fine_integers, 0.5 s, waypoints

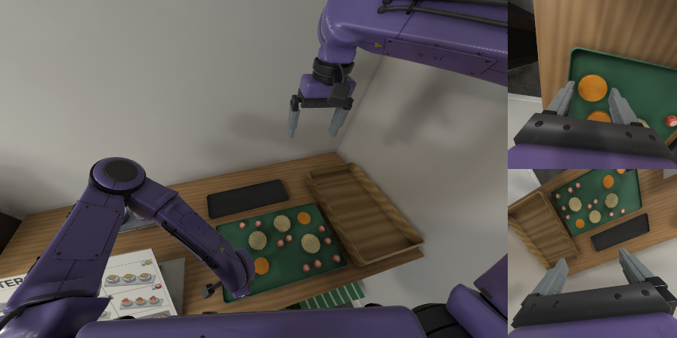R 467 -160 1278, 0 0 -100, 0 100 0, 94. L 214 38 851, 0 0 -100, 97 22 0, 63. Base. Head -2 49. Camera 128 -3 1532, 65 -3 -76, -4 -100 0
46738,-16012,127788,-24,31409,13,9400,21434,3751,85083,-19561,-24553,-41,6336,0,0,0,-391,8596

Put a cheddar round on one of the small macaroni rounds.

46737,-16019,127784,-25,31407,13,9400,21441,3741,84023,-19567,-24560,-35,6336,1,-4,2,-392,8596
